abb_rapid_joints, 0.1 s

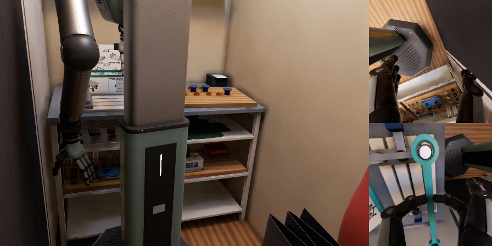R joints 88 24 -111 109 -69 -5 5, 415 -80 992, -7 3 -100, -98 19 8, 8, tips 0 -15 129, 23 78 145, 0 11 130, -23 84 143. L joints -48 1 0 95 0 -47 -131, 75 251 671, 0 2 -100, 66 75 1, 126, tips 0 76 145, 23 -74 147, 0 -74 147, -23 -74 147. Torso joints 910. Base. Camera -1014 407 1301, 81 -47 -35, -48 -87 6
T_ROB_R: MoveAbsJ [88.0,24.0,-111.0,109.4,-68.6,-4.5,5.2], vmax, fine, tool0;
T_ROB_R: g_MoveTo 8.0;
T_ROB_R: Set_thumb [0.0,-14.5,129.1];
T_ROB_R: Set_index [23.0,78.5,144.6];
T_ROB_R: Set_middle [0.0,11.2,130.0];
T_ROB_R: Set_ring [-23.0,84.1,143.1];
T_ROB_L: MoveAbsJ [-48.2,1.4,0.2,95.3,0.3,-47.3,-130.9], vmax, fine, tool0;
T_ROB_L: g_MoveTo 126.1;
T_ROB_L: Set_thumb [0.0,75.7,144.9];
T_ROB_L: Set_index [23.0,-74.1,146.5];
T_ROB_L: Set_middle [0.0,-74.1,146.5];
T_ROB_L: Set_ring [-23.0,-74.0,146.6];
Set_torso [910.4];
Set_base [0.0,0.0,0.0];

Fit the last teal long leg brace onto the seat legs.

T_ROB_R: MoveAbsJ [87.9,24.2,-111.0,109.5,-68.3,-4.8,5.0], vmax, fine, tool0;
T_ROB_R: g_MoveTo 0.0;
T_ROB_R: Set_thumb [0.0,1.8,117.7];
T_ROB_R: Set_index [23.0,79.4,144.3];
T_ROB_R: Set_middle [0.0,-12.1,112.7];
T_ROB_R: Set_ring [-23.0,89.2,140.2];
